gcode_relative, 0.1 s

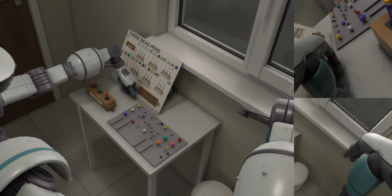R 594 -582 1175, -1 0 -100, 100 0 -1, 119, tips 21 -14 152, 30 130 154, 6 130 155. L 885 233 720, 8 -7 -99, 12 99 -6, 1, tips 24 -42 133, 27 -72 135, 8 -55 80. Base. Camera -16 -640 1823, 57 47 -67, 64 -77 0

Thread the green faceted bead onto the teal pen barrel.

T2 G91 G1 X-5.8 Y-3.5 Z1.4 A0.0 B0.0 C0.7 S0.0
